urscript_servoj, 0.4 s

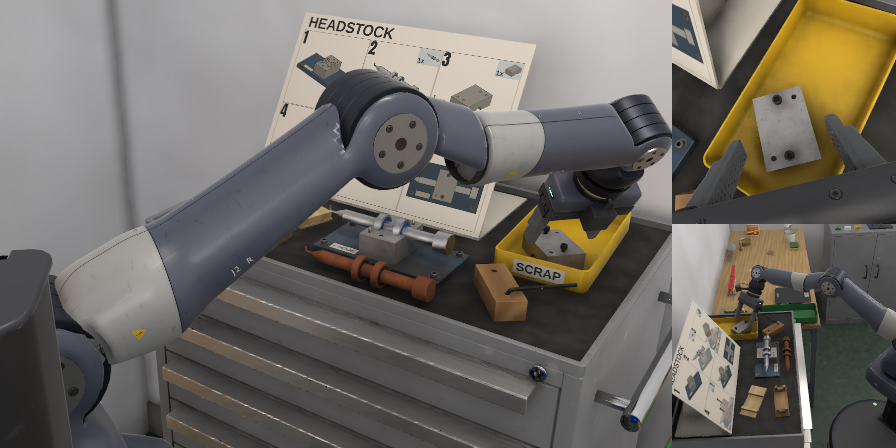R joints 72 69 24 35 79 -81, 395 -623 56, 58 3 -82, 7 -100 1, 79. Torso joints 531. Base. Camera -567 -170 526, 90 -13 -42, -14 -99 2
servoj([1.2546, 1.1979, 0.4256, 0.6049, 1.3770, -1.4054])
rq_move(72)
set_torso([0.531])
set_base([0.000, 0.000, 0.0000])

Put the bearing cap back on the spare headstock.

servoj([1.2313, 1.2320, 0.4236, 0.6054, 1.3336, -1.3971])
set_base([0.000, 0.000, 0.0001])
